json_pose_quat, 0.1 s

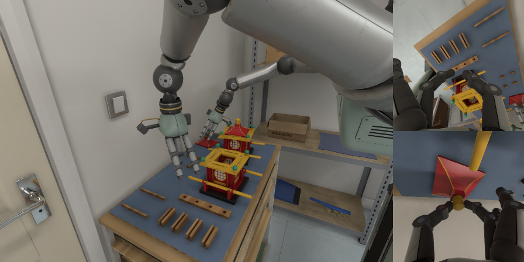R 709 -304 80, 41 19 -89, -29 95 7, 16, tips 0 -18 144, 23 78 145, 0 16 146, -23 78 144. L 519 257 250, 0 1 -100, 82 -57 0, 13, tips 0 16 145, 23 -102 129, 0 -15 147, -23 -102 129. Base. Camera 188 670 556, 48 -79 -39, -86 -51 -5
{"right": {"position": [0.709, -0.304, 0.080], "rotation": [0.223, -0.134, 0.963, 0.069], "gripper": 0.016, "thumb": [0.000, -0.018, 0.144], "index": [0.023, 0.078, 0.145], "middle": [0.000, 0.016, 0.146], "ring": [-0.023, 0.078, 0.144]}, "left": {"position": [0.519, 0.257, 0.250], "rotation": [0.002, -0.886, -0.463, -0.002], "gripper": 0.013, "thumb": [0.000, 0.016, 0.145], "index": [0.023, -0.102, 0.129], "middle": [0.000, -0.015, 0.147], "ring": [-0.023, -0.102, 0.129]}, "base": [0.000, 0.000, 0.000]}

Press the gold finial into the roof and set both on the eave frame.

{"right": {"position": [0.710, -0.298, 0.105], "rotation": [0.221, -0.135, 0.963, 0.069], "gripper": 0.001, "thumb": [0.000, 0.010, 0.129], "index": [0.023, 0.077, 0.145], "middle": [0.000, -0.026, 0.119], "ring": [-0.023, 0.077, 0.145]}, "left": {"position": [0.520, 0.256, 0.250], "gripper": 0.014, "thumb": [0.000, 0.017, 0.145], "ring": [-0.023, -0.103, 0.129]}}
